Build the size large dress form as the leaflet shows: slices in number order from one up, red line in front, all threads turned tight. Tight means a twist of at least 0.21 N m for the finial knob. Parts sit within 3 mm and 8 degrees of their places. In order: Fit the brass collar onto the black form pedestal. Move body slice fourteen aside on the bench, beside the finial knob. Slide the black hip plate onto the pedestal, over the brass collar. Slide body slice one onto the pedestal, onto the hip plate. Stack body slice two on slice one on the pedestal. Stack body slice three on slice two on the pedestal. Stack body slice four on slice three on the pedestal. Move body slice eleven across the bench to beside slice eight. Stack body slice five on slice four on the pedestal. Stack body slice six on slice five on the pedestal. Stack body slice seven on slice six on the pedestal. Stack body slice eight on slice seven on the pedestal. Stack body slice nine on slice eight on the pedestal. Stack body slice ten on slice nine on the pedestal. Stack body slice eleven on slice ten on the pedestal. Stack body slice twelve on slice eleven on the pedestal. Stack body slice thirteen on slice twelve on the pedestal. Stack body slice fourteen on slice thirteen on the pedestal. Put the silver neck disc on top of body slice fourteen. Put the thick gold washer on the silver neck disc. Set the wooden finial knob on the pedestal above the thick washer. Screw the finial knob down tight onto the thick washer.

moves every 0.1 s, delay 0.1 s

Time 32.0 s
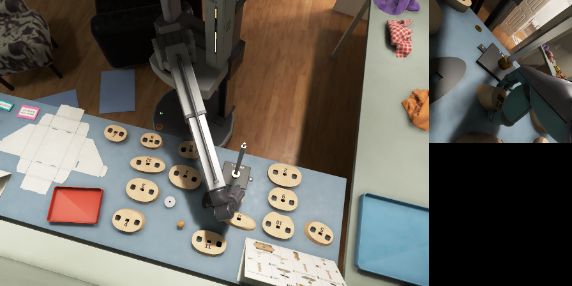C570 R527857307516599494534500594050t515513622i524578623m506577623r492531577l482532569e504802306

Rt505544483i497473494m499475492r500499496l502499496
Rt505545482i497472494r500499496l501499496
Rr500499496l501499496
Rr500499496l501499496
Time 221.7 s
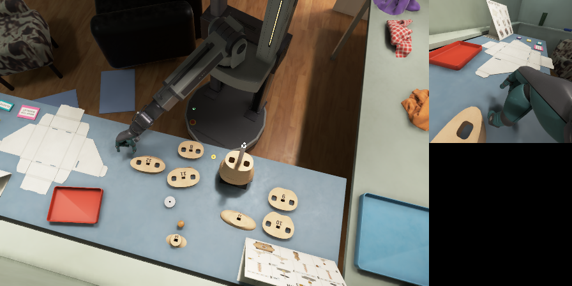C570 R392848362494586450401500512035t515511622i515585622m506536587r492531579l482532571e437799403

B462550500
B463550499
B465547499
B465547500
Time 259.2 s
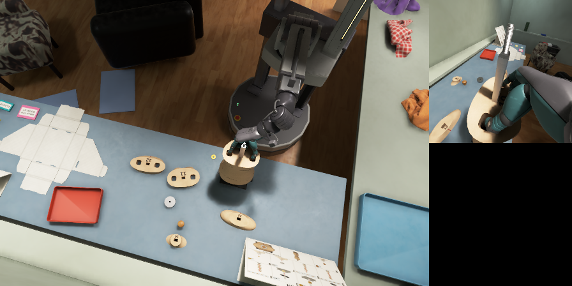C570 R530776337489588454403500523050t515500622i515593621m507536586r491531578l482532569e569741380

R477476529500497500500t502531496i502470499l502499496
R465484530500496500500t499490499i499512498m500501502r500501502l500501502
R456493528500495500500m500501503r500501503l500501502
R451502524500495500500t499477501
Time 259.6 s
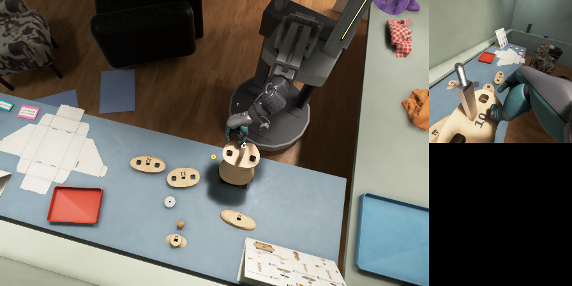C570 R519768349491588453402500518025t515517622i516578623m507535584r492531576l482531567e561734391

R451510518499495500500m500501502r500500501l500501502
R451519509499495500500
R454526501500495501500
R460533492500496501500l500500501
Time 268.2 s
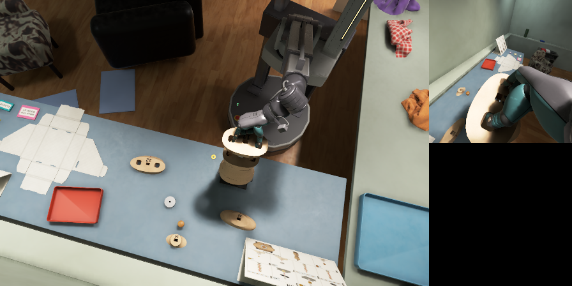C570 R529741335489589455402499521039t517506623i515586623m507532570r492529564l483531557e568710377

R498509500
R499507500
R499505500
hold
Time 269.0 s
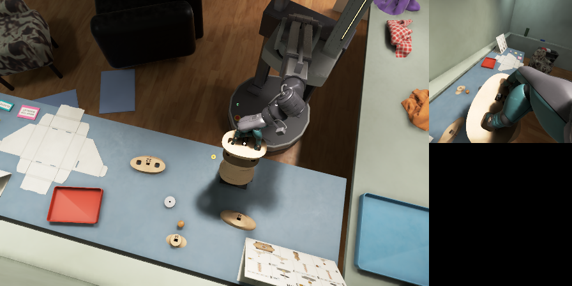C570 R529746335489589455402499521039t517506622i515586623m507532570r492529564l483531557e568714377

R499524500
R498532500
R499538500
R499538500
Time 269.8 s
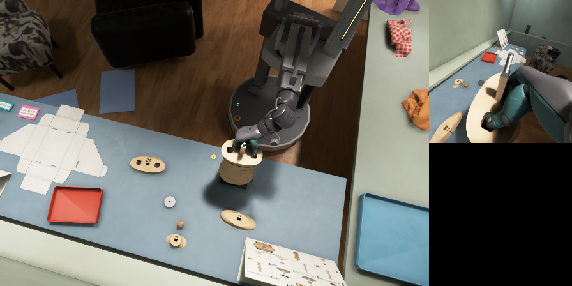C570 R529771335489589455402499522039t517506622i515586623m507532570r492529564l483531557e568735378

R499507500500500500500t500509500i500492501
R499503500t500499500i500501500r499500500l499500500
Rr499500500l499500500
Rt499499500r500500499l501500500
Rt499500500i500501500r501500500l501500500
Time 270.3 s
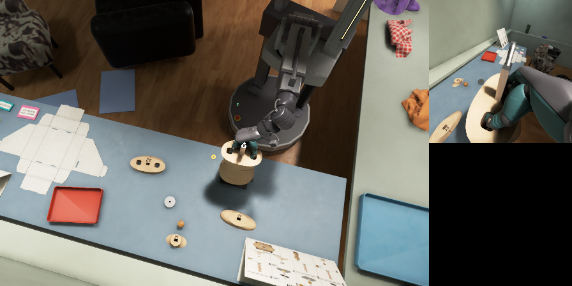C570 R529773335489589455402499522042t517503622i515588622m507532570r492528564l482531556e568738379

Rt499498500i500502500
Rt499495500i500507499m500501505r500500503l500500502
Rt498495499m500501510l500500508
Rt497496499m500501511r499501509l500500510
R499499501i500501500m500502511r500501506
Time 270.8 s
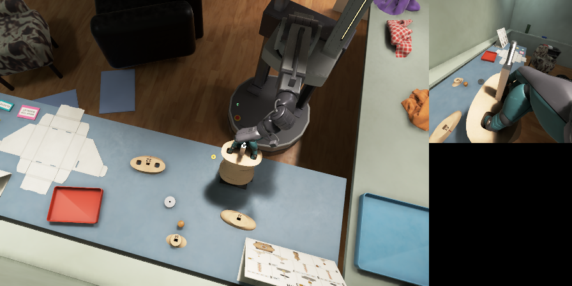C570 R529774335489589455402499522050t517499622i515594621m507533576r492528567l482531560e568738378

R499497502t497499499i500499500m499503508r500501504l500501506
R500492504t498499500m499503506r500502505l500502506
R501483509t499506501i500494501m500501502r499502504l500501504
R496477516t500516501i500485502m500499497r500500499l501500500
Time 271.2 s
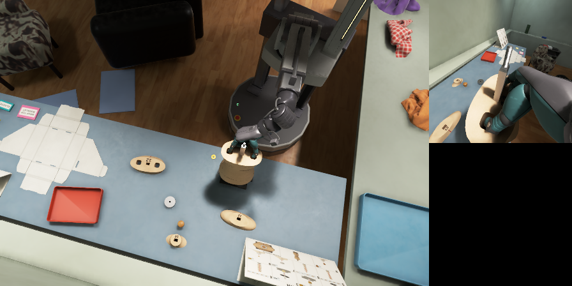C570 R529771336489589455402499522052t515498622i515594621m506536586r492530576l482532569e568736379

R484476525t501528499i501474501r500499496l502499496
R471481530t500500499i500503500m500501501r500500501l500501502
R460490532t500488499i500514498l500501502
R454499530499499500500
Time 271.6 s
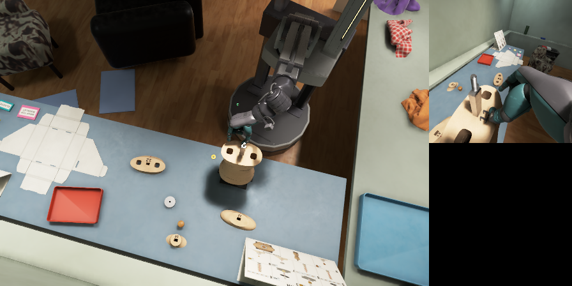C570 R521762347489589455402499521030t515514622i516581623m506536585r492530576l482532568e564729388

R452507525l500500502
R451513520t500497500
R451520513500500500500
R452527507500499500500
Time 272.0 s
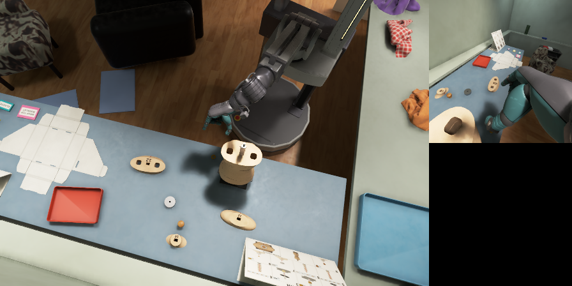C570 R501766357490588454402500520050t515501622i515594621m506537587r491531578l481532571e548731398

R455531501
R458535496499500501500
R459538492
R461540490500499500500
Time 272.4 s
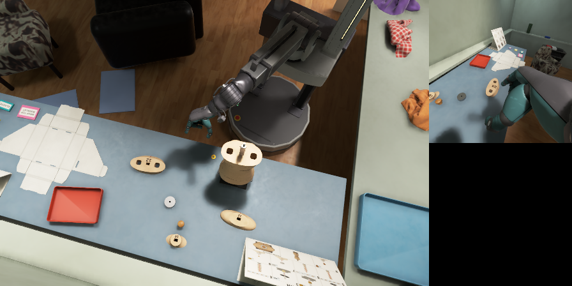C570 R482779357491588453402500519050t515500622i515594621m506537587r491531578l481532571e531741399

R462540489500499500500
R463541490
R463541490499500500500
R462541491499499500500
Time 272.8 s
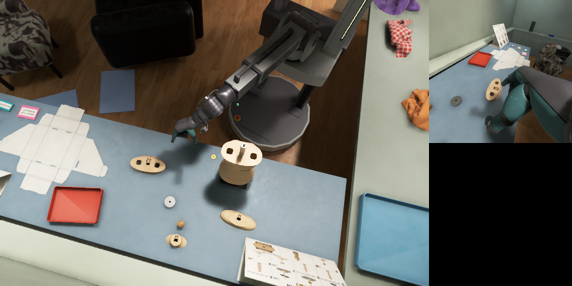C570 R466796353492588453402500517050t515500622i515594621m506537587r491531578l481532571e517754395

R462539493
R460540495
R460539497
R460539499499500500500
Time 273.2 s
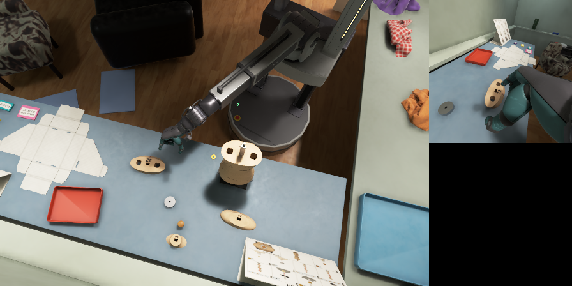C570 R449813351492587452401500516050t515500622i515594621m506537587r491531578l481532571e501768392

R460539500
R460539501
R460539502500499501500
R463539502
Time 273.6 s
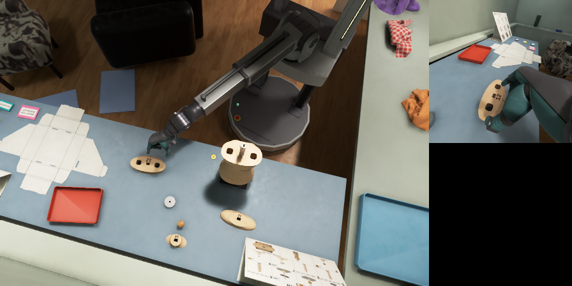C570 R432829351493587451401501516050t515500622i515594621m506537587r491531578l481532571e485782391

R467538502
R475534500
R484527499
R493519497500500500500
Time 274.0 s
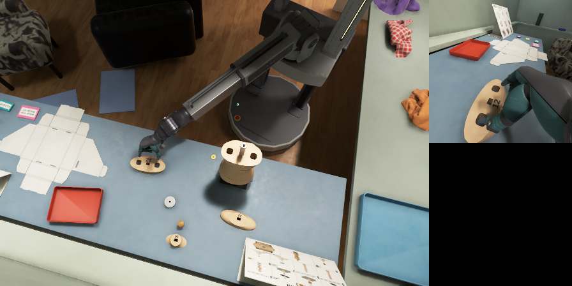C570 R419844352493587451401500515050t515500622i515594621m506537587r491531578l481532571e471796391

R498510498
hold
R500501499
hold
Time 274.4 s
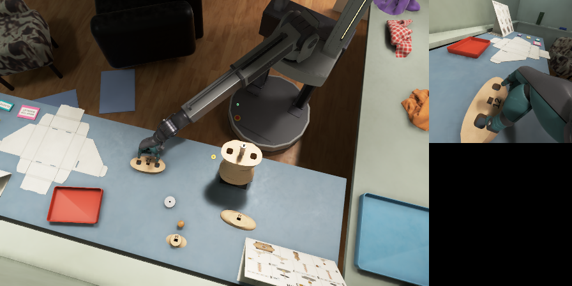C570 R418848352493587451401500515050t515500622i515594621m506537587r491531578l481532571e469800390

hold
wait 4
R501500499
hold
hold
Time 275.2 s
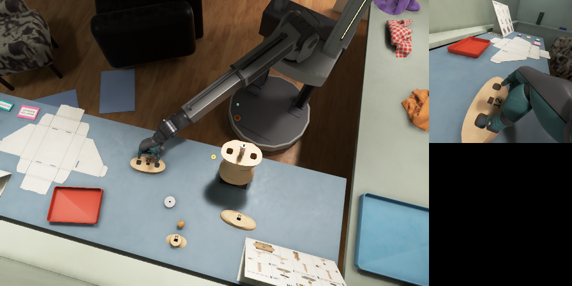C570 R418848351493587451401500515050t515500622i515594621m506537587r491531578l481532571e469801390

hold
R498505498
R497511496
R497515494500499500500
R497516493
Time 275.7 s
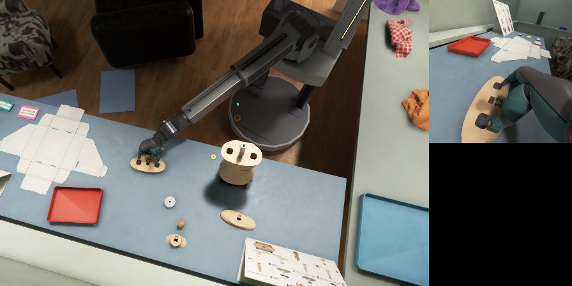C570 R418850351493587451401500515050t515500622i515594621m506537587r491531578l481532571e469803389

R498513493
R498511494t500501500i500498500
R499510495t499505500i500495501
R499508496t499508500i500492501
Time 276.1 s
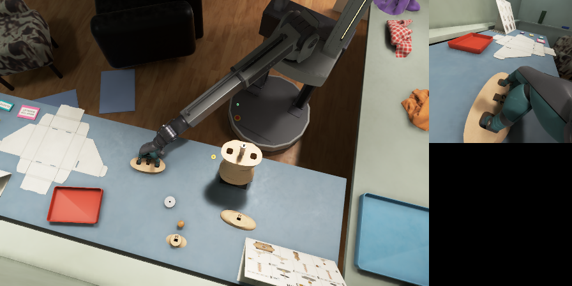C570 R417856348493587451401500514050t516500622i515593621m506537587r491531578l481532571e467808387

R500505497t499511500i500493501
R500502499t499511500i500504499
Rt499509500i500492501m500499499r500500498l501500499
Rt500520499i501478501m500498496r500499496l502500497
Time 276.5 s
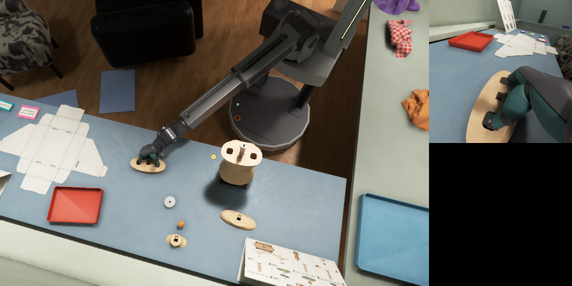C570 R417858347493587451401500514043t516506622i515590622m506537587r491531578l481532571e467810386

Rt501528496i502464499l502499496
Rt501529496m500498496r500499496l502499496
Rt501533494i502467498m500498496r500499496l502499496
Rm500498496r500499496l501499496
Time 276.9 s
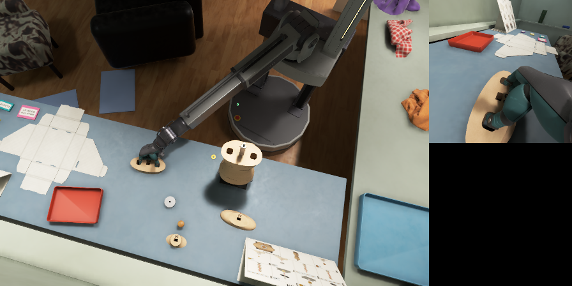C570 R417858347493587451401500514040t516506622i515587622m506535583r492530575l483531567e467809386

Rm500499496r500499496l501499496
Rm500499496r500499496l501500496
R500500500m501499496r500499496
R500495500m501499496r500499496l501500498
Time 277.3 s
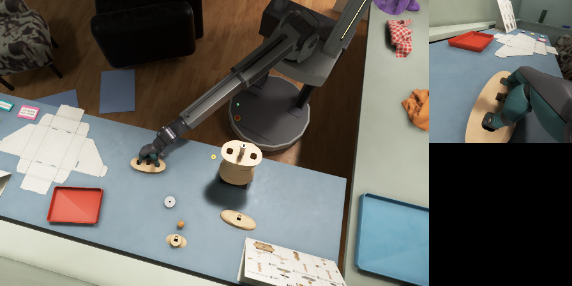C570 R417858347493587451401501514039t516506622i515587623m506533578r492529571l483530561e467809386

R500486499m500499496r500499496l500500498
R501473499
R504463500i503471498m500500497r500500496l500501499
R514456499
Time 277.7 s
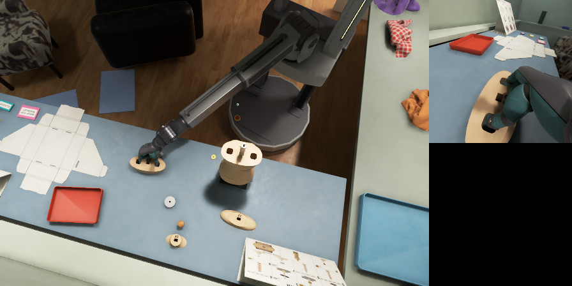C570 R417852347493587451401500514039t515505623i515585623m507532573r492528567l483530558e467804386

R525454498
R532454497500501500500m500501498r500501498l501501500
R535455496
R536456495500501500500
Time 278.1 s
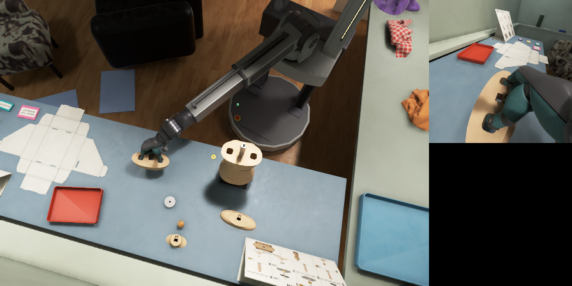C570 R426833346493587451401500515039t515505623i515585623m507532571r492528565l483531557e477787386

R537458495
R537457496500501500500
R536457496
R535456495500501499500
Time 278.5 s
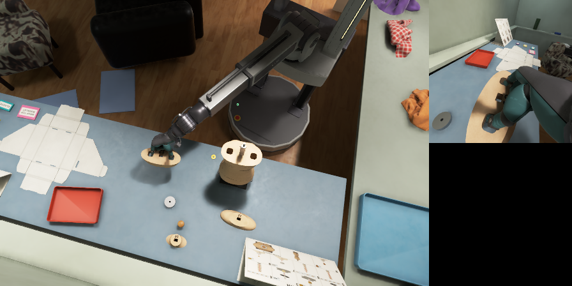C570 R442814345491587451401500517039t515505623i515585623m507533570r492529565l483531557e492771385

R534455495
R532455495
R532453495500501500500t504535494r499500498
R531452494
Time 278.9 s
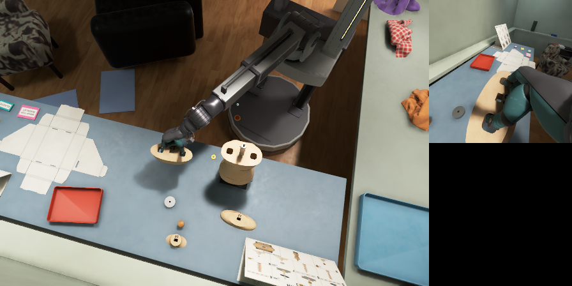C570 R457795343491587451402500518039t515505623i515585623m507533570r492529565l483531557e506755385

R529451495
R527452495500501499500
R527451495
R526451495
